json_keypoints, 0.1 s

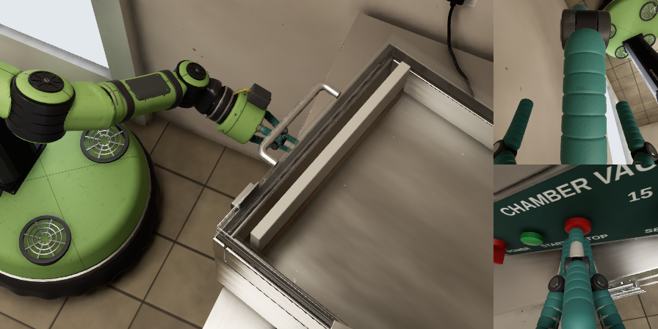R 704 -4 87, 90 6 -42, 7 -100 0, 2. L 514 248 392, 0 0 -100, 0 -100 0, 102. Camera 891 -638 1378, -18 40 -90, 91 42 1
{"right": {"points": [595.7, -11.5, 137.7, 703.5, 6.7, 86.9, 704.9, -15.3, 86.9]}, "left": {"points": [513.8, 247.7, 512.0, 514.0, 186.8, 392.0, 514.2, 308.8, 392.0]}}

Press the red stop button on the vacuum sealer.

{"right": {"points": [583.4, -8.4, 138.7, 691.3, 8.5, 87.9, 692.6, -11.7, 87.9]}, "left": {"points": [515.9, 247.6, 511.1, 515.9, 186.6, 391.1, 516.1, 308.6, 391.2]}}
